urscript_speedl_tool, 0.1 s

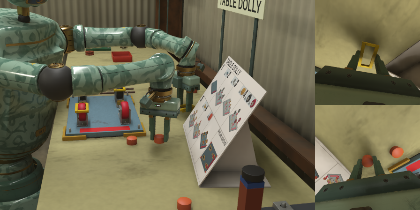R 14 460 1035, 0 100 0, -96 0 27, 30. L 106 453 1294, 0 100 0, 53 0 -85, 42. Base. Camera 495, 1 33 94, 100 -2 0

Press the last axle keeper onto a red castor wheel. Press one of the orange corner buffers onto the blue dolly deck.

speedl(in_tool([-0.003, 0.003, -0.070, 0.00, 0.00, -0.54]), a=5) # right
rq_move(254) # right
speedl(in_tool([-0.184, -0.037, -0.115, -0.02, -0.01, -1.01]), a=5) # left
rq_move(180) # left
set_base([0.000, 0.000, 0.00])
